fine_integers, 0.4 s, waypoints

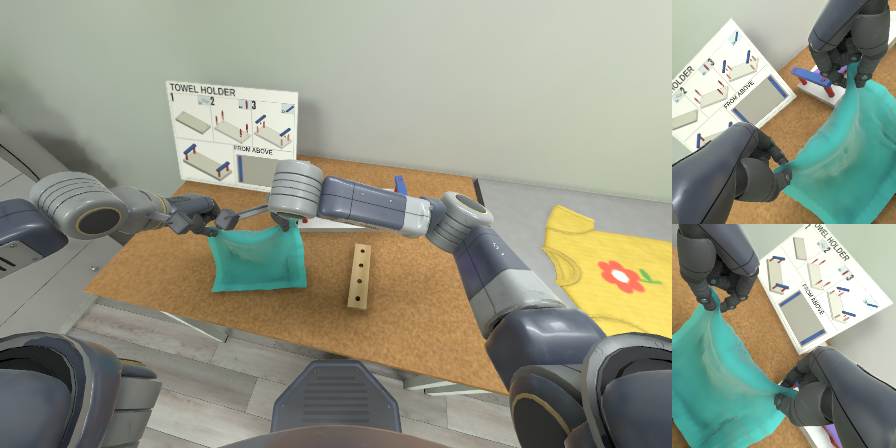R 428 121 955, 0 0 -100, 90 44 0, 0, tips 16 47 123, 16 63 125, 7 45 63, -10 43 56, -22 42 51. L 411 284 955, 0 0 -100, -97 25 0, 0, tips 14 -49 122, 15 -64 125, 7 -45 62, -10 -43 56, -22 -42 50. Base. Head 0 52. Camera 108 2 1374, 62 0 -79, 0 -100 0
42821,12055,95459,-16557,-26688,-43,0,1582,4667,12267,1557,6348,12453,682,4459,6304,-996,4315,5575,-2183,4174,5102,41139,28362,95499,-19163,24849,-18,0,1445,-4874,12176,1548,-6434,12474,666,-4512,6238,-1010,-4333,5571,-2193,-4200,5047,0,0,0,9,9012

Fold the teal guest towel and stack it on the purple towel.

43793,7734,104172,-16665,-26622,-13,0,1623,5088,12123,1613,5789,12276,681,4464,6301,-1010,4285,5564,-2145,4163,5124,42417,24033,104167,-19029,24972,-24,0,1573,-5129,12069,1585,-5912,12376,666,-4491,6308,-1018,-4293,5580,-2143,-4169,5066,5,16,-2,11,9009
